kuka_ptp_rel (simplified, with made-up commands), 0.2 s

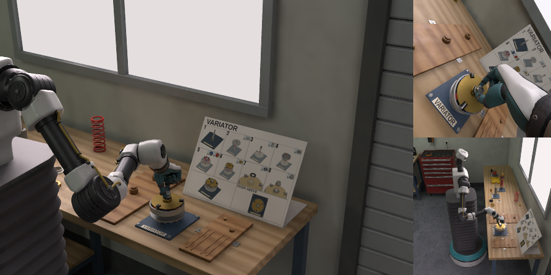R joints -20 44 119 29 -55 8, 373 -370 117, 3 -10 -99, 98 22 1, 7, tips 15 31 124, 17 63 125, 6 44 66, -10 40 59, -21 40 53. Torso joints 439. Base. Camera -1043 -1230 1028, 82 41 -40, 45 -89 0

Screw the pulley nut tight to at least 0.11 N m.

PTP_REL {A1 1.07, A2 -5.56, A3 0.04, A4 -10.96, A5 -5.74, A6 22.16}
GRIP(0.0)
